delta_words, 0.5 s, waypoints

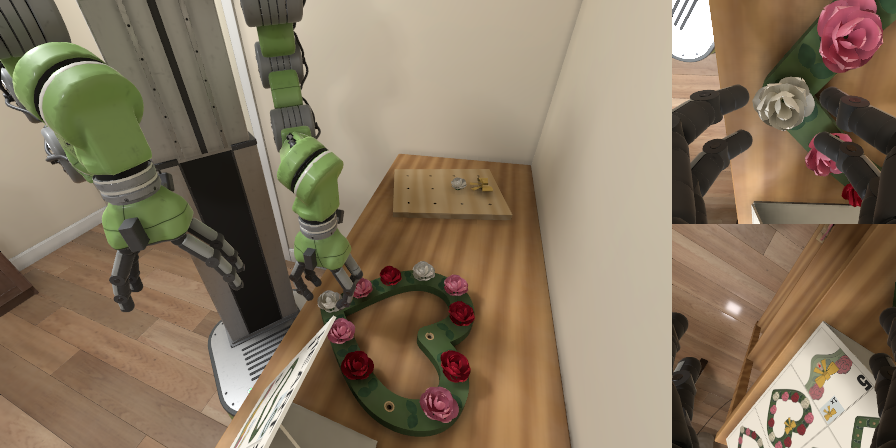R -243 306 307, 1 100 -1, 98 -1 18, 126, tips 18 -74 147, 18 74 147, -18 74 147, -18 -74 147. L -52 443 397, 0 100 0, 92 0 -39, 48, tips 18 32 147, 18 -32 146, -18 -32 146, -18 31 146. Base. Camera 512, -5 58 81, 100 8 0

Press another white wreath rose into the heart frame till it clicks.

R right 0 L up 1 tipaway 0 close 18t500489500i500511500m500511500r500489500 B500500500
